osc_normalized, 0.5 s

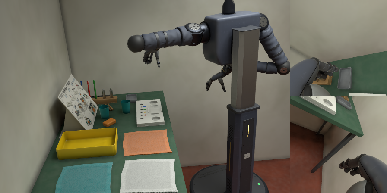R 249 -60 84, 0 0 -100, 71 70 0, 96, tips 15 -12 123, 21 106 124, 4 106 125, -13 107 122, -28 104 102. L 399 330 304, 0 0 -100, -98 -17 0, 96, tips 15 12 123, 21 -106 124, 4 -106 125, -13 -107 122, -28 -104 102. Base. Camera -1466 1105 906, 87 -32 -38, -38 -92 -7

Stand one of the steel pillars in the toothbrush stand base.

[0.001, 0.005, 0.002, 0.000, 0.000, 0.000, -1.00, 0.000, 0.000, 0.000, 0.000, 0.000, 0.000, 0.000, 0.000, 0.000, 0.000, 0.000, 0.000, 0.000, 0.000, 0.000, 0.000, 0.000, 0.000, 0.000, 0.000, 0.000, -1.00, 0.000, 0.000, 0.000, 0.000, 0.000, 0.000, 0.000, 0.000, 0.000, 0.000, 0.000, 0.000, 0.000, 0.000, 0.000, 0.899, 0.076, 0.274]
